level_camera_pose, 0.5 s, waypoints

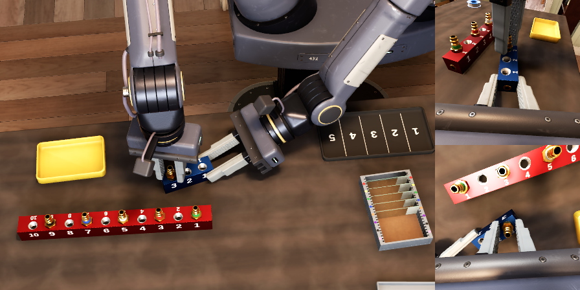R -113 1028 664, 0 100 0, -98 0 19, 25. L -47 1056 695, -86 41 -31, -34 0 94, 30. Camera 1074, -3 82 57, 100 3 0
R472757416500600500402500519025 L488764424414541469466500594030

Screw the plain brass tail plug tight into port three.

R472757416501600500442501418025 L488764424414541469465500594000
